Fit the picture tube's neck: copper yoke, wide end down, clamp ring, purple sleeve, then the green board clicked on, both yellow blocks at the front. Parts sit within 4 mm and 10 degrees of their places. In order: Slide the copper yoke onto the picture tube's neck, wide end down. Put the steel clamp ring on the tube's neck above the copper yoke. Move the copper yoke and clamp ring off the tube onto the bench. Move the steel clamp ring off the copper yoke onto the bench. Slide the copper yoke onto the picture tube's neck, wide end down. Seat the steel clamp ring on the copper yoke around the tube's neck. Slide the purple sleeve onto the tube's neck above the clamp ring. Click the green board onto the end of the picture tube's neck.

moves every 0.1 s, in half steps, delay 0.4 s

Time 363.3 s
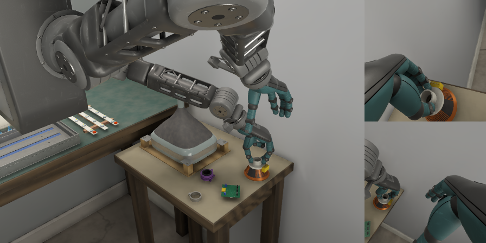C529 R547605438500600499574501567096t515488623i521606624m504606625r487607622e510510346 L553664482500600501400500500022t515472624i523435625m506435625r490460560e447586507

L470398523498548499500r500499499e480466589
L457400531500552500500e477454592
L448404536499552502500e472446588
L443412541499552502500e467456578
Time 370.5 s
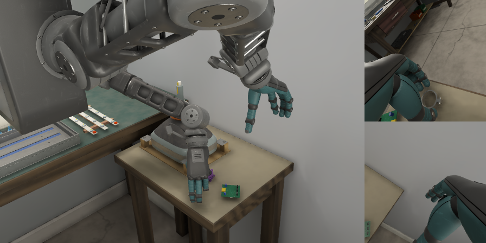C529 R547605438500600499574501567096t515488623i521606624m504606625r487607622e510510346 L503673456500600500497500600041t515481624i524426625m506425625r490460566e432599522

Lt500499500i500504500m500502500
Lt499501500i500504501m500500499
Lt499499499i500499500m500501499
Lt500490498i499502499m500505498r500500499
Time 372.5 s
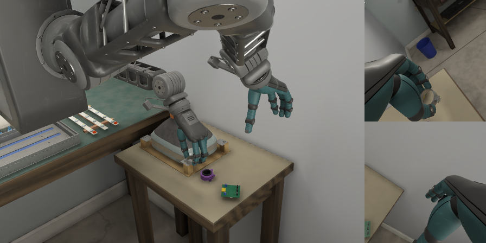C529 R547605438500600499574501567096t515488623i521606624m504606625r487607622e510510346 L502647464500600500436500577028t516475624i524433625m506432625r490458557e420593543

L496452552500438500500
L497450550502438501500
L495450549502438501500
L495452549500438500500e508496496
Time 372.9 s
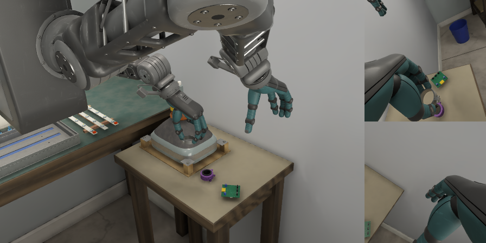C529 R547605438500600499574501567096t515488623i521606624m504606625r487607622e510510346 L500634476500600500407500536028t516475624i524433625m506432625r490458556e413594547

L494452551500438500500e514494497
L496450552502438501500e522494493
L495450549501438503500
L495452549501438503500
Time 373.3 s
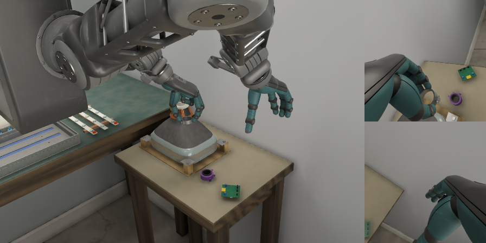C529 R547605438500600499574501567096t515488623i521606624m504606625r487607622e510510346 L499624487500600500400500490028t516475624i524433625m506432625r490458556e410595547

L495456554502440501500
L495460556502440501500e528468506
L495470554499444502500m499513495r500499500e531412543
L495478556501448503500e529374562
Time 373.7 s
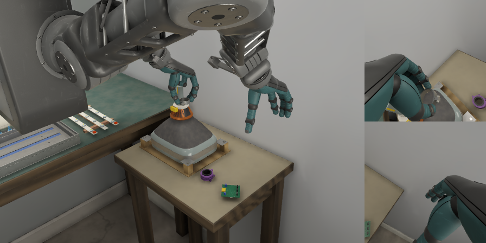C529 R547605438500600499574501567096t515488623i521606624m504606625r487607622e510510346 L498613498500600500415500447028t516475624i524433625m506432625r490458556e414594546

L492488563502448501500e517376553
R500500500 L491498565500444500500e508398537
L494506557500454500500e501422526
L496508545e492444521
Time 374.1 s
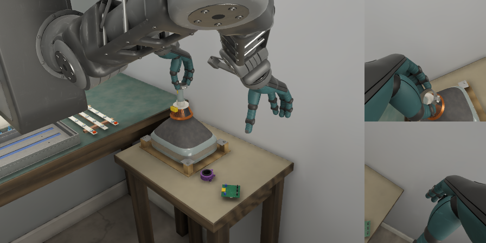C529 R547605438500600499574501567096t515488623i521606624m504606625r487607622e510510346 L497606509500600500445500417027t516475624i524433625m506432625r490457556e420586549

L497508526e488468515
L498506512497500501500
L500502500
L501500498500500500500
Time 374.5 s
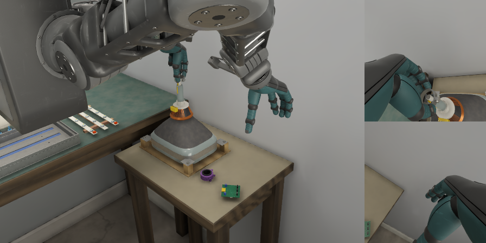C529 R547605438500600499574501567096t515488623i521606624m504606625r487607622e510510346 L495605522500600501476501403027t516475624i524433625m506432625r490457556e422564558

hold
L501506498501500503500
L503516497502500505500e514494492
L503532497502502507500e515484493
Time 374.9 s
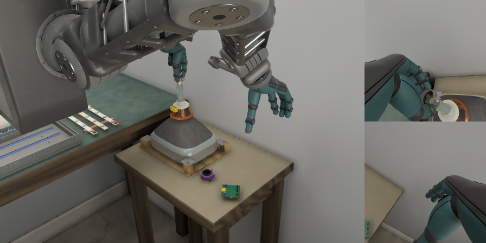C529 R547605438500600499574501567096t515488623i521606624m504606625r487607622e510510346 L495606524500600500477500403027t516475624i524433625m506432625r490457556e420560560

L501550498e512476496
L499562502502500501500e508490496
L500564500e507510494
L501556498e501518496
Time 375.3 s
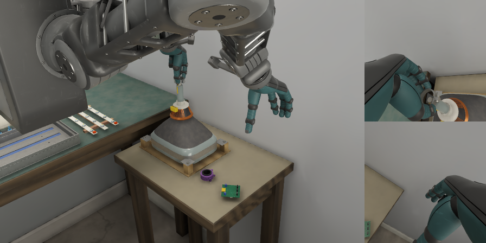C529 R547605438500600499574501567096t515488623i521606624m504606625r487607622e510510346 L495609524498600501477501403027t516475624i524433625m506432625r490457556e421559559

L500540500
L500530500
L500528500
L498524499
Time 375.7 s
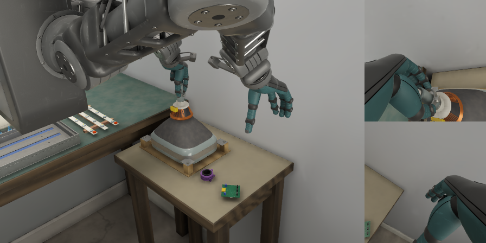C529 R547605438500600499574501567096t515488623i521606624m504606625r487607622e510510346 L495621524496600502476501403027t516475624i524433625m506432625r490457556e423558558

hold
Lt500483495i499505499m500512495
Lm500511496
hold
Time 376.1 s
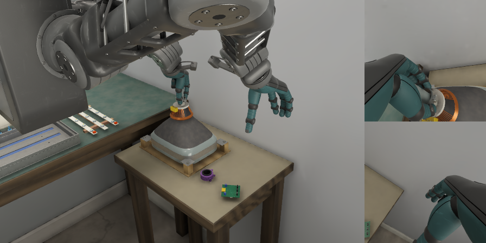C529 R547605438500600499574501567096t515488623i521606624m504606625r487607622e510510346 L495627524497600502476501403027t517475624i524434624m505432625r490457556e424561557

L499500502
L500496500
L500496500
Lt498487496i499503499m500509496
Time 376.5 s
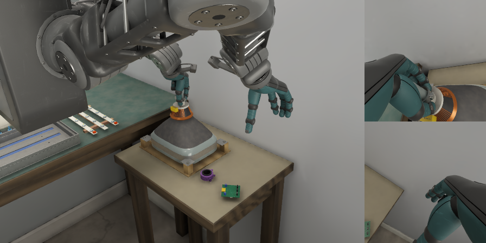C529 R547605438500600499574501567096t515488623i521606624m504606625r487607622e510510346 L495628524497600502476501403020t517471623i523437624m505435624r490457556e424562557

Lt498490498i500501500m500508497
Lt498489498i500502500
Lt498487497i500503500m500510496
L499490502t498490497i499502499m501508496
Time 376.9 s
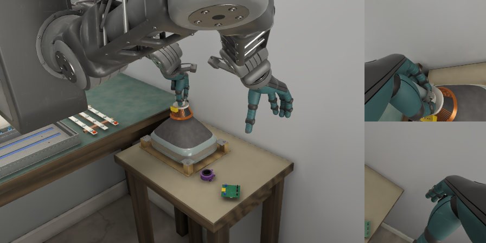C529 R547605438500600499574501567096t515488623i521606624m504606625r487607622e510510346 L495628524496600502476501403020t517471623i523437624m505435624r490457556e424562557

L499476502i499502499
L502452501t499488496i499503499m500509496
L502428501t500485495m499510496e504448506
L502406501t500483495i500505499m499511496e505406508
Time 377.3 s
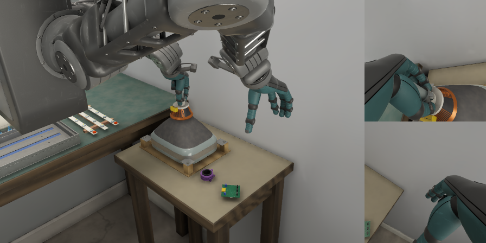C529 R547605438500600499574501567096t515488623i521606624m504606625r487607622e510510346 L495628524496600502476501403021t516472624i524436625m505435625r490457556e424562557

L501394503e506382500
L500396500499504502500t500482495i499506498m500512495e496394499
L501406498499514504500m500513495e487424502
L502432488499524504500e489458500
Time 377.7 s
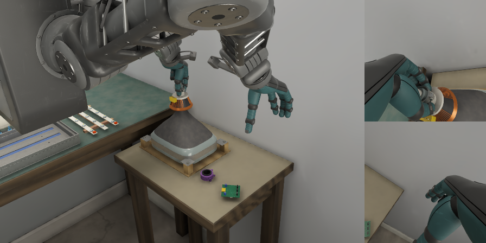C529 R547605438500600499574501567096t515488623i521606624m504606625r487607622e510510346 L495616524497600502476501403021t515471623i523436624m506435624r490457556e424556558

L505456470501532504500e496474499
L508480456500536506500e507484492
L508492448500538506500
L507498445501538504500
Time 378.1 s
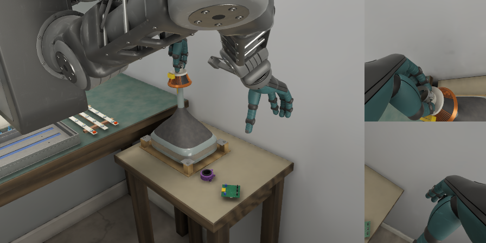C529 R547605438500600499574501567096t515488623i521606624m504606625r487607622e510510346 L495596523496600502470501405020t515471624i523437624m505436624r490457556e423536558

L507502445501538504500
L507506447502538505500
L507512447502538505500
L507518451502538505500
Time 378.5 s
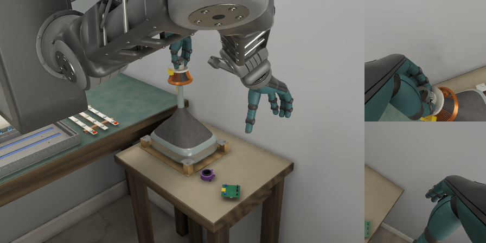C529 R547605438500600499574501567096t515488623i521606624m504606625r487607622e510510346 L496592515492600504448499414020t515472624i523437624m505436625r490457556e424532557

L506524453502538505500
L505530457502536505500
L504534459503536503500
L506538462503538503500
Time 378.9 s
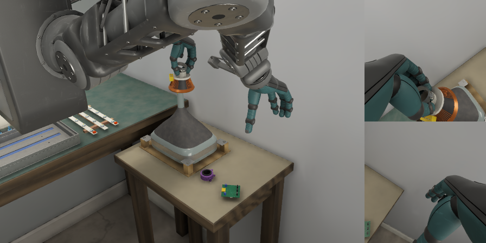C529 R547605438500600499574501567096t515488623i521606624m504606625r487607622e510510346 L498594502490599508424498435020t515472624i523437624m505436625r490457556e427532554

L504540465503538503500
L505542470503538503500
L504544472503538503500
L504544472503538503500
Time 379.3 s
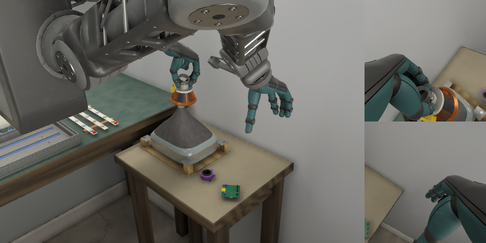C529 R547605438500600499574501567096t515488623i521606624m504606625r487607622e510510346 L499601494490599514409497458020t515472624i523437624m505436625r490457556e431535552

L505544470504536501500
L505544470504536501500
L502544471506538502500
L501544473506538502500e510512491
